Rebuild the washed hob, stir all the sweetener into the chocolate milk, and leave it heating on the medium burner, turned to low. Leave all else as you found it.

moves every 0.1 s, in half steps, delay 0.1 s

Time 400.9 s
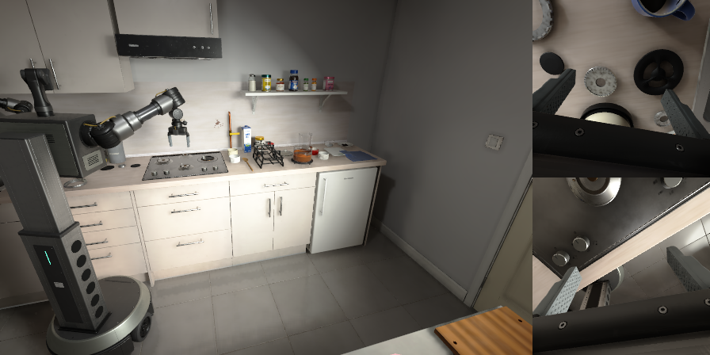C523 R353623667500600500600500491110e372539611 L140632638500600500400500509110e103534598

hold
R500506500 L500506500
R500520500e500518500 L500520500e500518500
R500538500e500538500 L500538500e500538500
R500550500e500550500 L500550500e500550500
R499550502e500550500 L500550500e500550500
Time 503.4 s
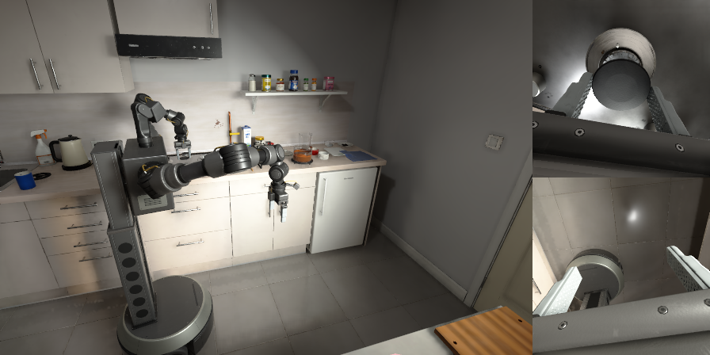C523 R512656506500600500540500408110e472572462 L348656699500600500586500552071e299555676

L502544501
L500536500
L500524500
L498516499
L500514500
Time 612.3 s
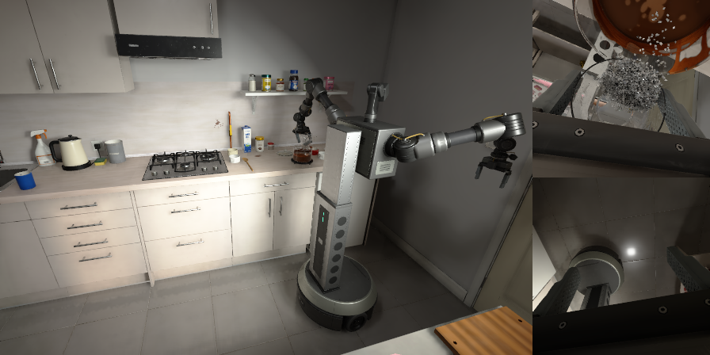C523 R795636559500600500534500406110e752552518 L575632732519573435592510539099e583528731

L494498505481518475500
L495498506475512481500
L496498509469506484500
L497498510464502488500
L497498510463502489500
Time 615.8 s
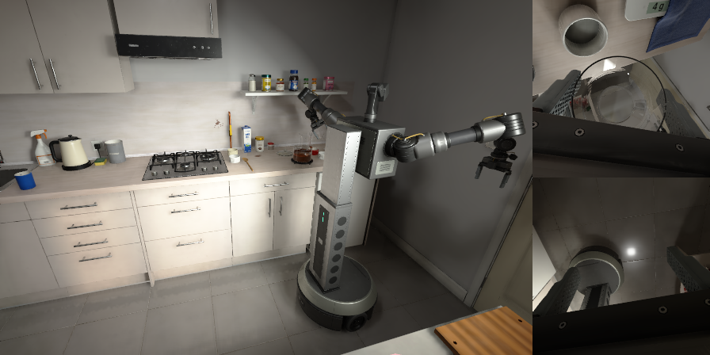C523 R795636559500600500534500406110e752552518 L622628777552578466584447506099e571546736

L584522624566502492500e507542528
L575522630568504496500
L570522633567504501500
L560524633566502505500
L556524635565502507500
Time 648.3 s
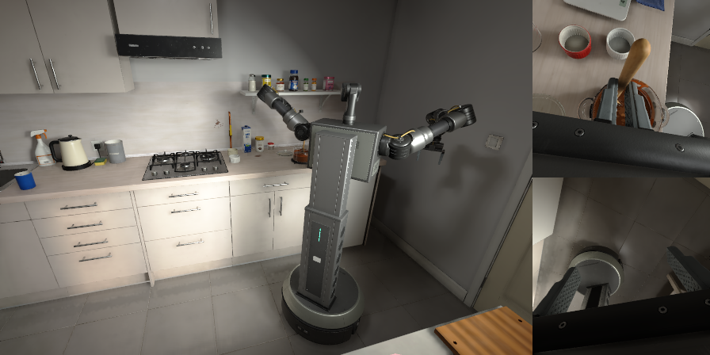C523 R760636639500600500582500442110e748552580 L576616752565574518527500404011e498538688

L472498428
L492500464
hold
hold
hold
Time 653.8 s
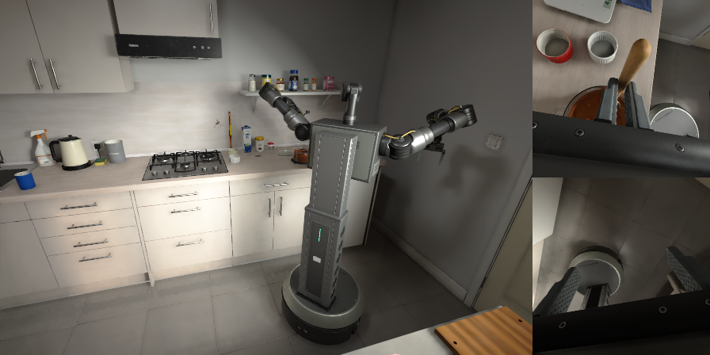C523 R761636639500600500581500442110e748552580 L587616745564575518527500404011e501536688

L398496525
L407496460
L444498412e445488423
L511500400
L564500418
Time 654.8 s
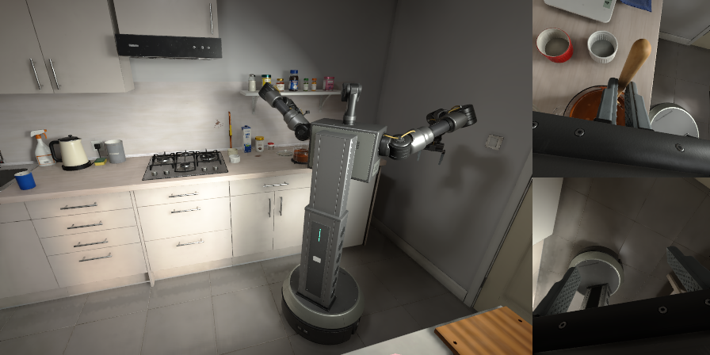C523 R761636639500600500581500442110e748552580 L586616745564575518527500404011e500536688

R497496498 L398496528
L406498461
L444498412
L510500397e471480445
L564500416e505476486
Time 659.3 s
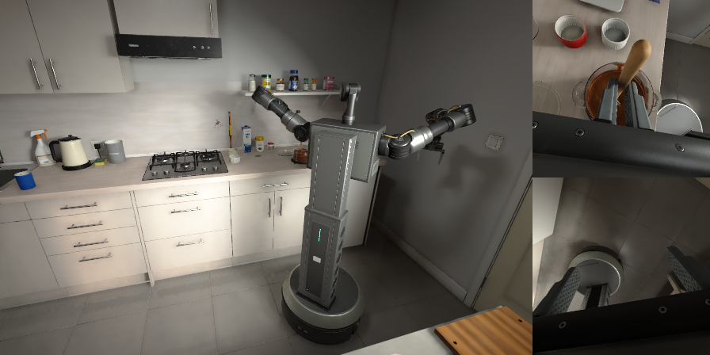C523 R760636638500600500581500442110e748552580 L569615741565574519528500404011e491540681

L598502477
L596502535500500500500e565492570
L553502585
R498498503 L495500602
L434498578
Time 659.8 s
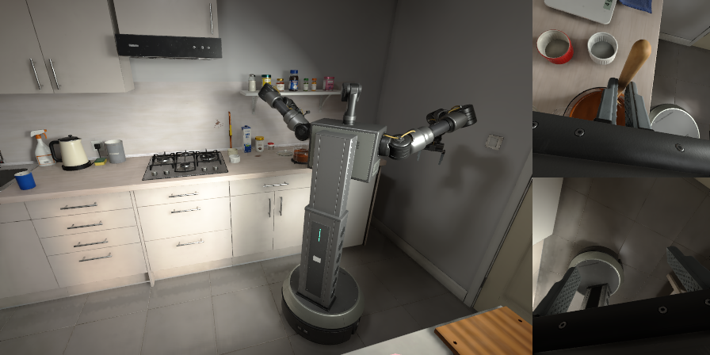C523 R761636639500600500581500442110e748552580 L587616745564575518527500404011e500537688

R497496498 L399496527
L406498461
L442498414e444490425
L509500399
L564498418
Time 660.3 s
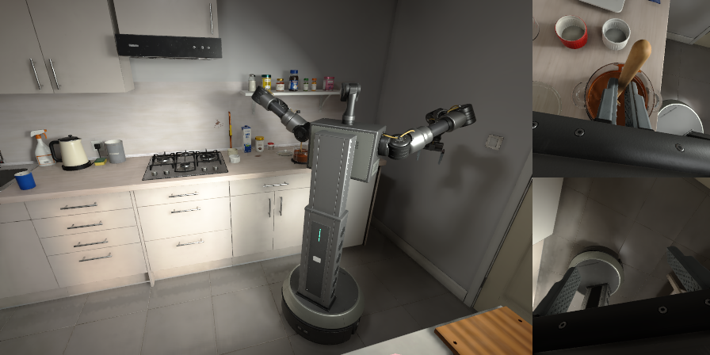C523 R760635638500600500581500442110e748552580 L569615742565574520528501404011e490540681

L599500475
L598502537e567492571
L553502585
R498500503 L496500605
L433496575
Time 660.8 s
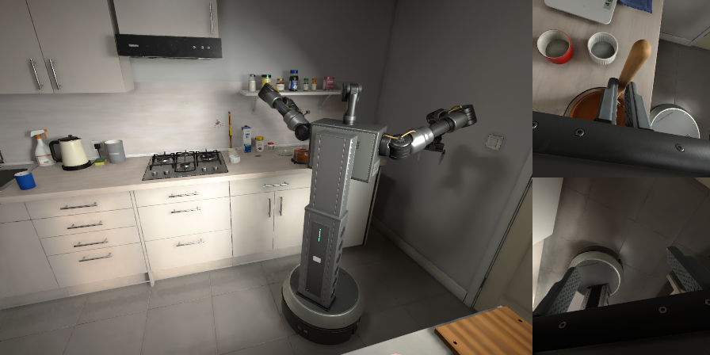C523 R761636639500600500581500442110e748552580 L587616745564575518527500404011e500537689

L399498527
L407498460
L436498419e442492424
R502500497 L470500427
hold
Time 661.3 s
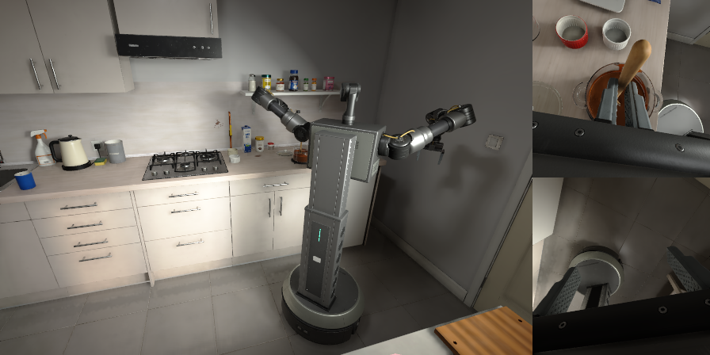C523 R760636638500600500582500442110e748552580 L569615742565574519528501404011e490541681

hold
L500502503
hold
hold
hold
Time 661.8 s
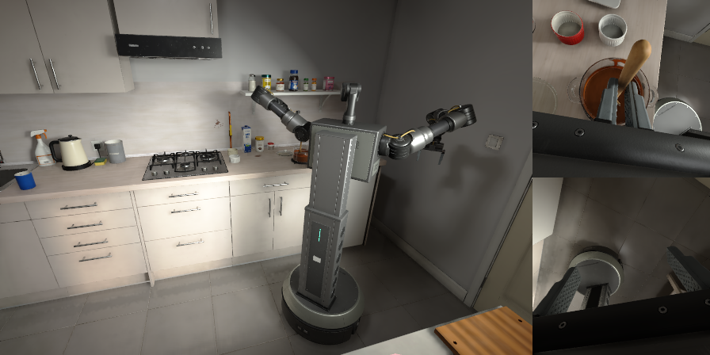C523 R760636639500600500581500442110e748552580 L568616741564574519528501404011e489539678

hold
L516484505
L530470510
L539454512497500500500
L537444511
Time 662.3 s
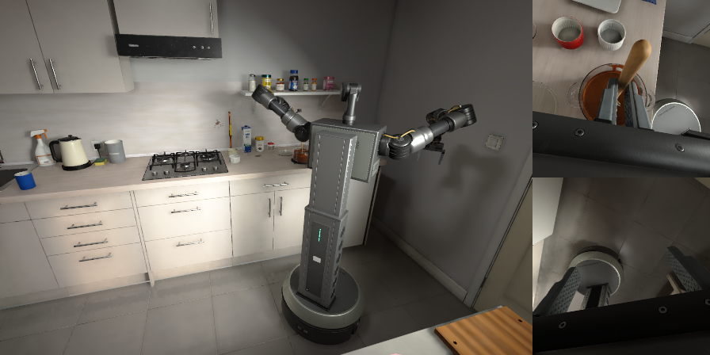C523 R760636638500600500581500442110e748552580 L572612742564575519528500404011e490538678

L531428509
L521418506
L510410503
L502408501
L496424499499500504500
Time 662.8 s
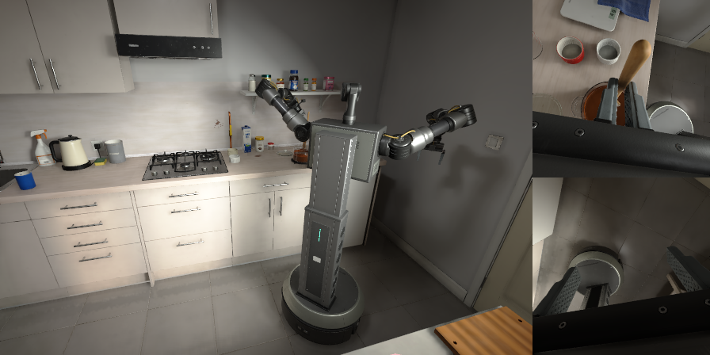C523 R761636638500600500581500442110e748552580 L578595743564575518528499404011e496530677

L490446497498500513500
L473482492489500537500
L457516487484502558500e595430504
L451564485480502565500e591458536
L456604485482500560500e565502567
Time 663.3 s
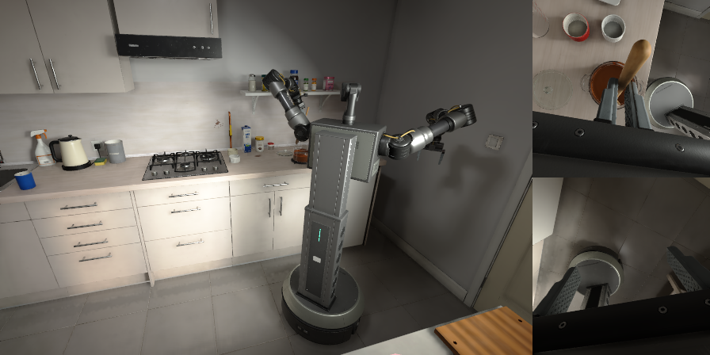C523 R760636638500600500581500442110e748552580 L571587741541590511527500404011e508517673

L466630492489500542500e526538578
L475632496495500524500e504554571
L487604498498500509500e494546551
L495572496
L502534497500500500500
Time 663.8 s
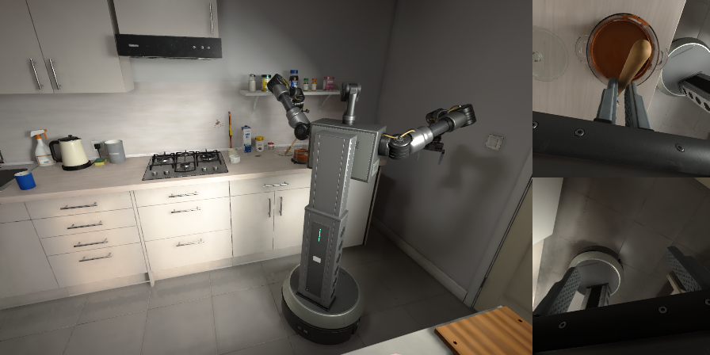C523 R760636639500600500581500442110e748552580 L565615740517598504527500404011e515523688

L502512497
hold
hold
hold
L500500500
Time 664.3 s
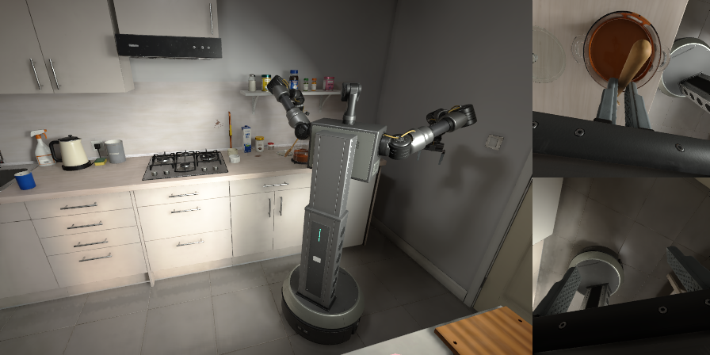C523 R761636638500600500581500442110e748552580 L566618740517598504527500404011e515525690

L499496502500498500500
L483484512500484500500
L459470527499464502500
L427470547499436502500
L402478563500412500500
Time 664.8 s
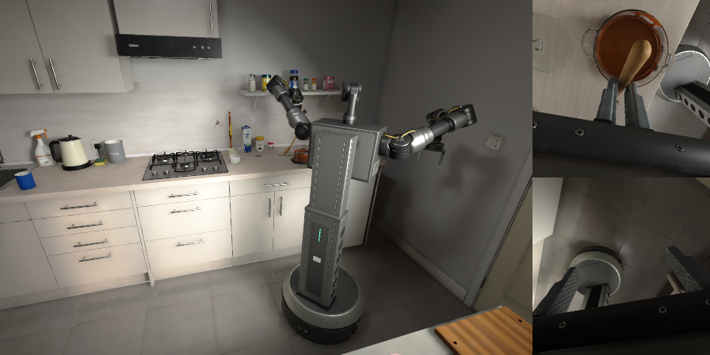C523 R761636638500600500581500442110e748552580 L561614743516599506542499409011e513525689

L386492571500398497500
L383502572502392494500
L384512567503392492500
L387514560504392491500
L390514549506392489500
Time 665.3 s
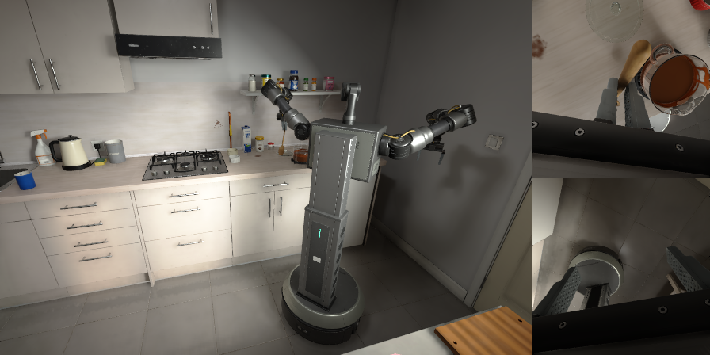C523 R760636638500600500581500442110e748552580 L533613760510598518596495473011e505531688

L395514539508392486500
L399516527509392482500
L404518517510394480500
L409520504511394478500
L416522492512396474500
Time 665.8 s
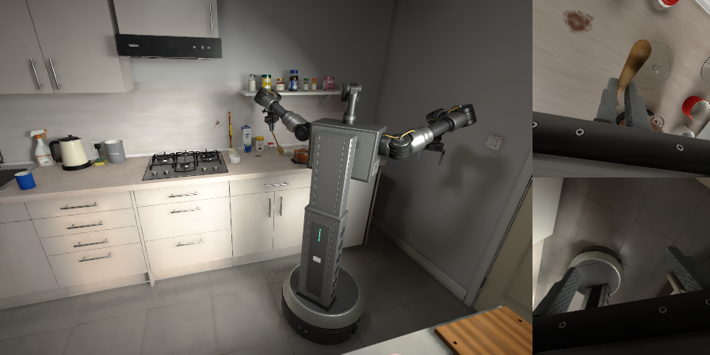C523 R760636638500600500581500442110e748552580 L508617767503595530578479558011e493543686

L423524476515398471500
L428524466516398469500e439548441
L433526452517398468500e450516427
L437526437518398466500e456502416
L445528423519402462500e455504403
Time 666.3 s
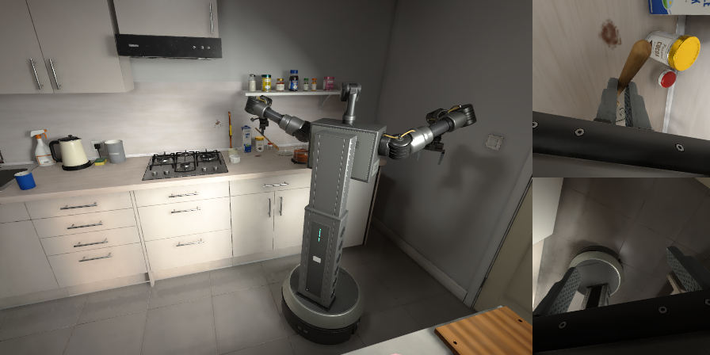C523 R760636638500600500581500442110e748552580 L491623761496591541508459591011e478555674

L448532413521402459500
L451536403523404457500
L454540395525406454500
L460546387525410451500
L464550382525412451500
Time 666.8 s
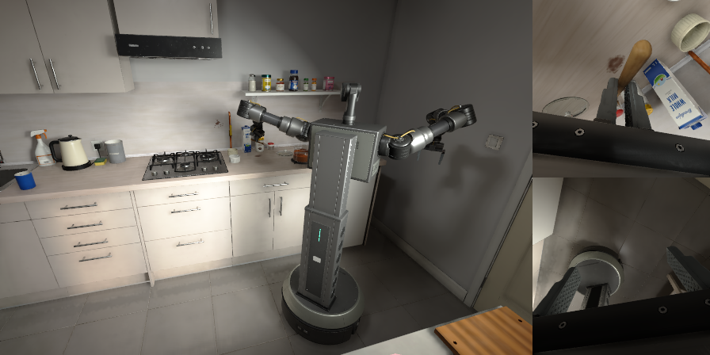C523 R760636638500600500581500442110e748552580 L478632737487584553422458547011e468558647

L469558381525416451500
L473566387525424454500
L477582402523436460500e497588378
L480598417518448466500e504608392
L488604446513466477500e502596434
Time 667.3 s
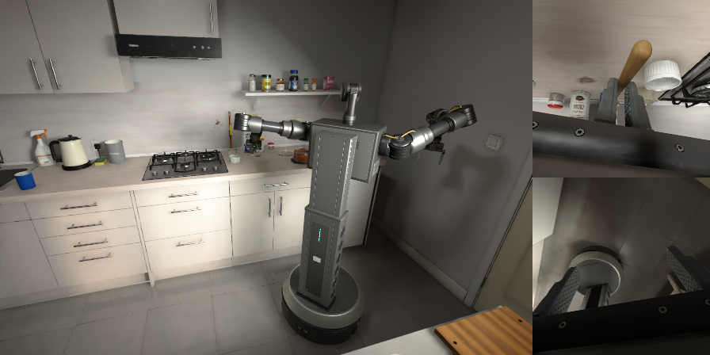C523 R761636638500600500581500442110e748552580 L471646712482578560402488486011e465571615

L493598472507482488500e501552478
L497580490e496520509
L500562497e494506521
L501540498e493504520
L501528498e498504513
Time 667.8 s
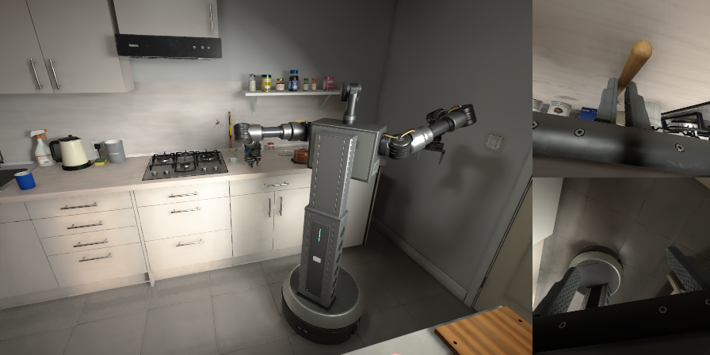C523 R761636638500600500581500442110e748552580 L470669705480576562405500470011e465585608

L498516499e498502509
hold
hold
hold
hold
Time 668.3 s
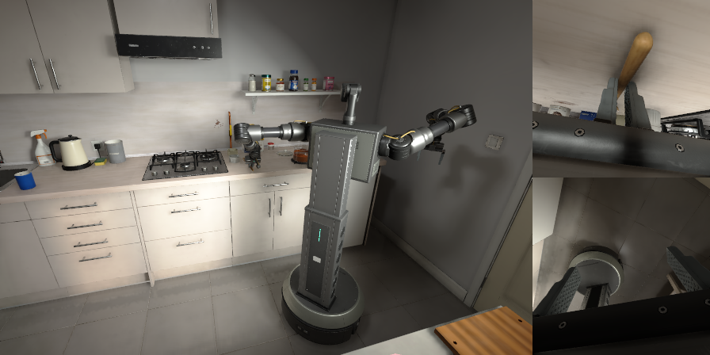C523 R760636638500600500581500442110e748552580 L470672705480576562405500470011e465585610

L501500498
L501500498500500500523
Le498492506
L500498500
hold
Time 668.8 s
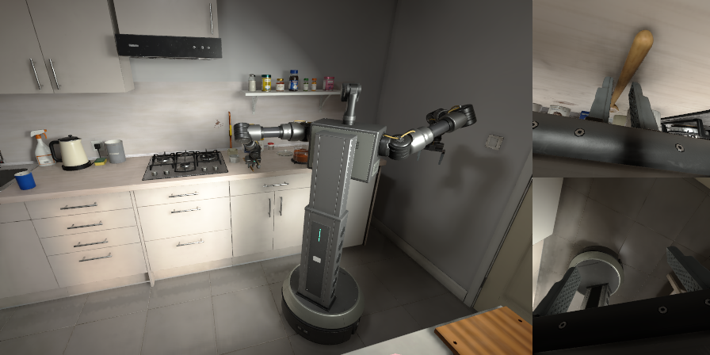C523 R760636638500600500581500442110e748552580 L470672704480576562405500470029e465585610

hold
hold
L500494500
L500474500
L500448500
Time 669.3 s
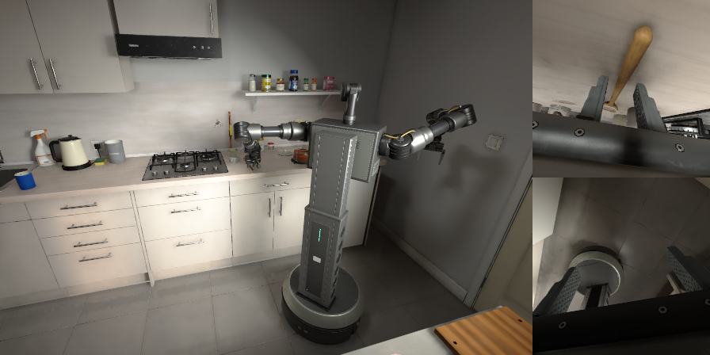C523 R760636638500600500581500442110e748552580 L470671705480576562405500470034e465584611

L500422500
L502408501496504502500
L504400511486520512500
L509400522470542523500
L516418532457564533500
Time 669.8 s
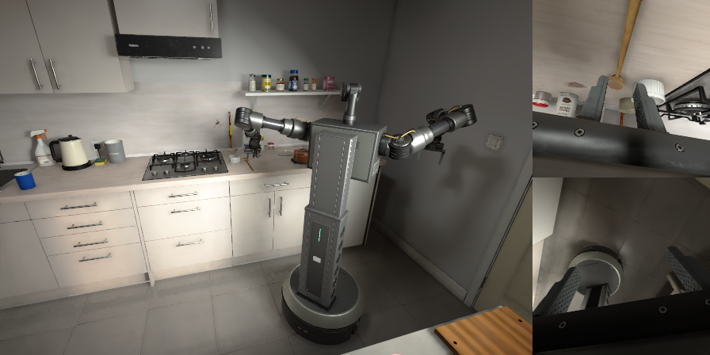C523 R760636638500600500581500442110e748552580 L470651706482579559403493478034e467564613

L518440539451578535500
L520456540449588534500
L518464539449592527500
L518470539451596521500
L519474537454596515500
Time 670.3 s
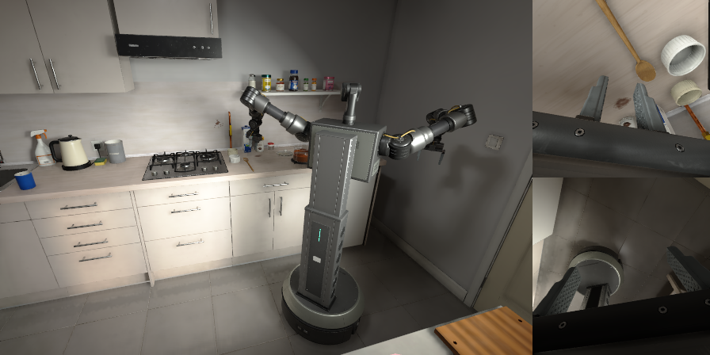C523 R760636638500600500581500442110e748552580 L474637715490594531419474553034e475539638

L519476537458598509500
L519480535460594503500
L514484528470576497500
L511490518478554496500
L506494509490530497500
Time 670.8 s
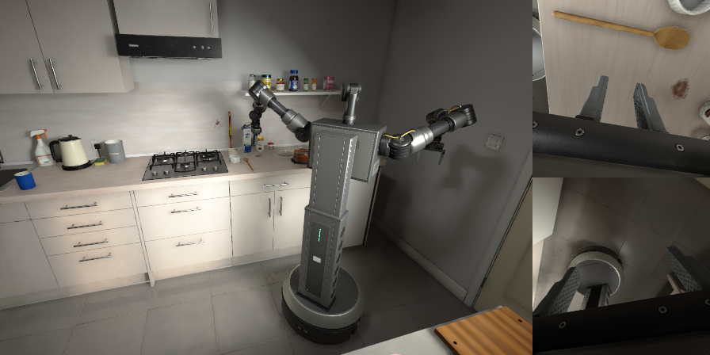C523 R761636639500600500581500442110e748552580 L479632723500600503479497598034e486532663

hold
hold
hold
hold
hold
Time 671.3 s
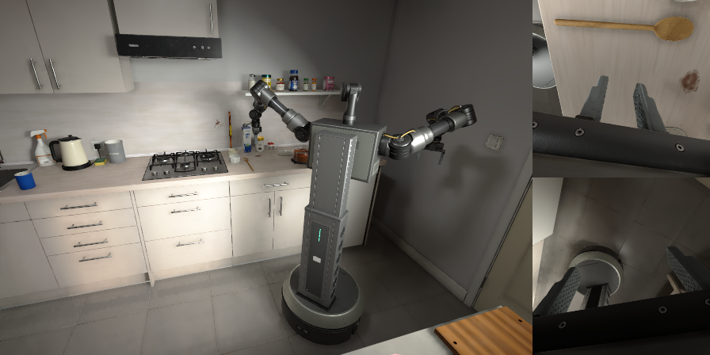C523 R760636638500600500581500442110e748552580 L479632723501600500488500599034e488532667

hold
L502500501
hold
hold
hold
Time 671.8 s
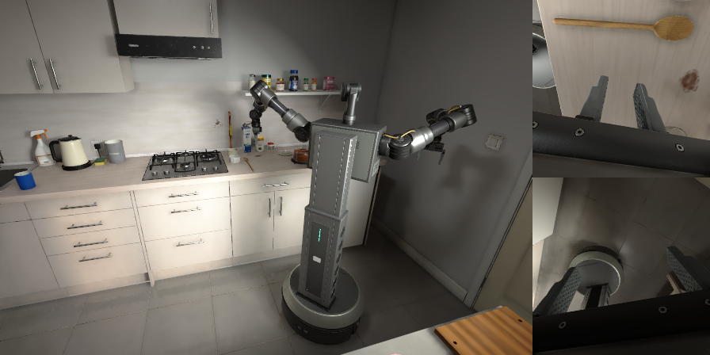C523 R760636638500600500581500442110e748552580 L479632724501600500487500599034e488532667

B499500498
L500500500 B497500490
L500500500 B494500477
R501500496 L502500501 B491500462
B488501449
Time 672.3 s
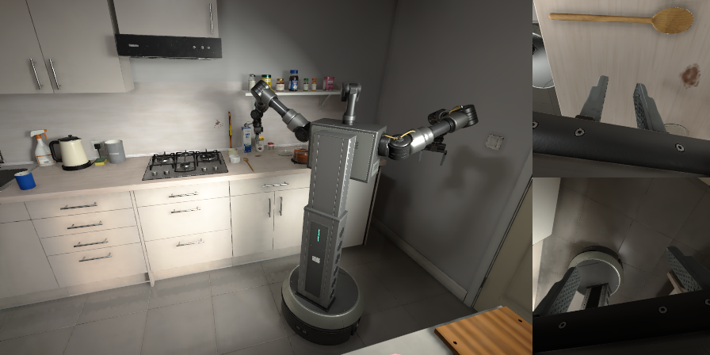C523 R761636632500600500579500439110e748552576 L483632727501600500491500600034e490532669

R502500494 L504498498 B485501437
L503498500 B483501427
R500498497 B482502420
R500498497 L500500500 B480502414
B479502412
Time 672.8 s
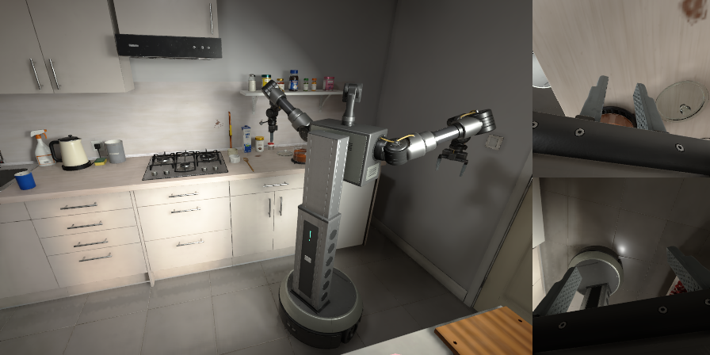C523 R764636588500600500564500423110e739552540 L514632743501600500513500599034e506532684

R500500497 B479502412
B480502413
L500500500 B481502417
B482502424
R500500503 B484502434
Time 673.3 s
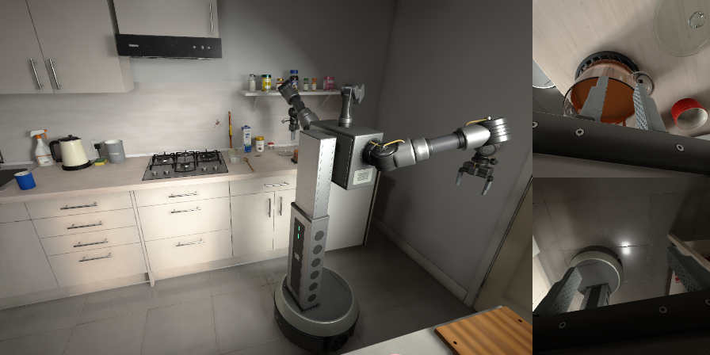C523 R753636534500600500540500408110e715552494 L557632753500600500540500592034e533532700

L497500500 B486501445
B489501457
R499500504 L497500500 B493501471
R501500506 L499502502 B496501485
L498502503
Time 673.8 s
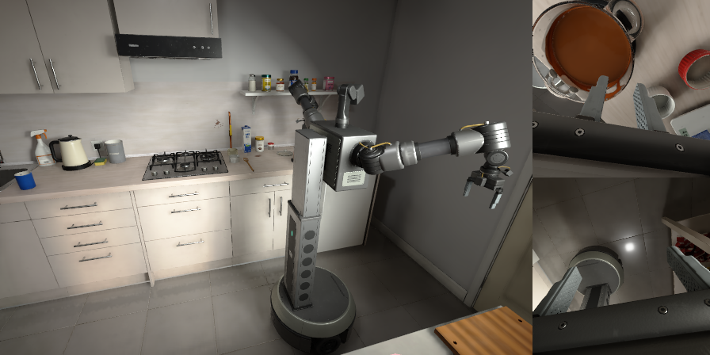C523 R740636506500600500525500403110e694552470 L582632753500600500554500584034e551532705

L498502503
R500498503
hold
hold
hold
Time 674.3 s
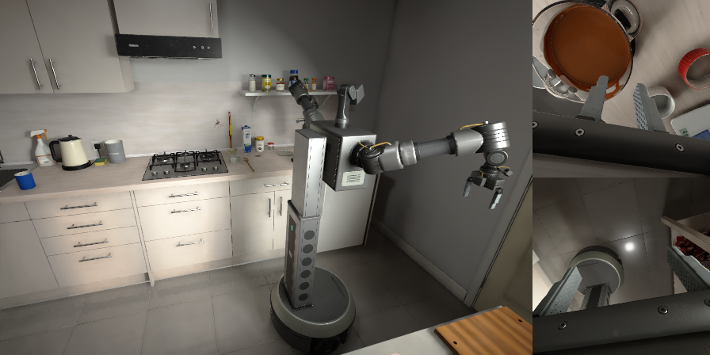C523 R740636507500600500525500403110e693552470 L581632754500600500555500584034e551532705

hold
hold
hold
hold
L500502500 B500500500
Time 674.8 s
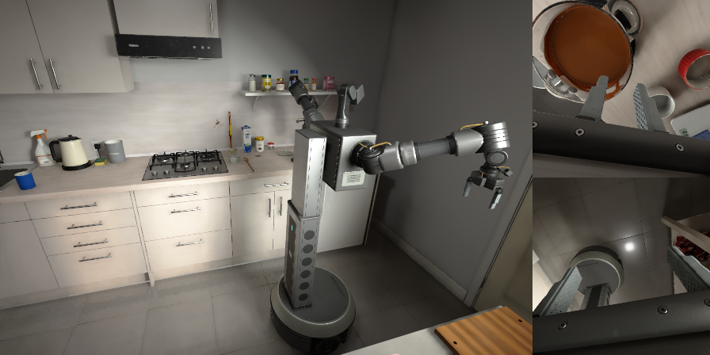C523 R740636507500600500525500403110e693552470 L581632754500600500554500584034e551532705

L504518508
L509536514
L510548517
L508546513502500501500
L502540507
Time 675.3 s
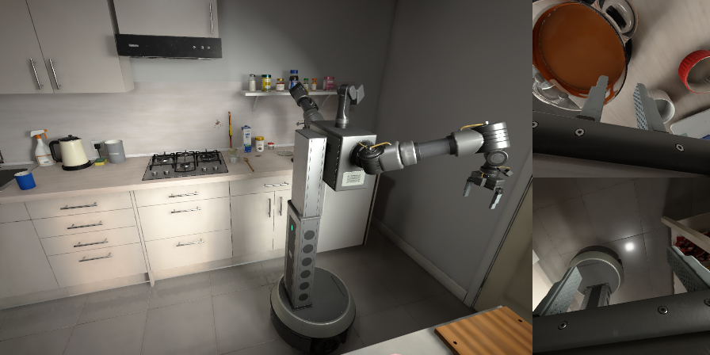C523 R740636507500600500525500403110e693552470 L582639756500600499554500584034e553536708

L502536501
L500534500
L500534500
L499536502
L500536500
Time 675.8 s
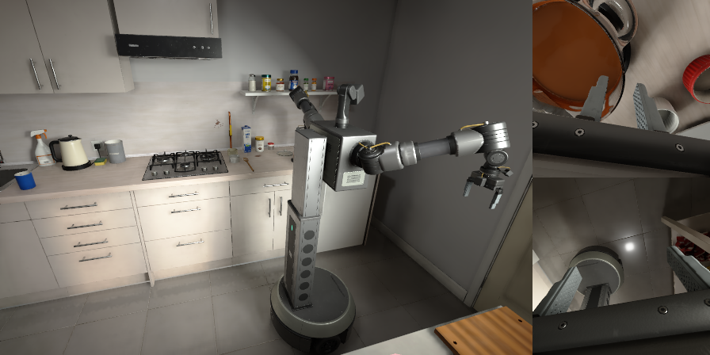C523 R740636506500600500525500403110e693552470 L583647757500600500554500584034e553542712

L500532500
L500526497
L498516499
hold
hold
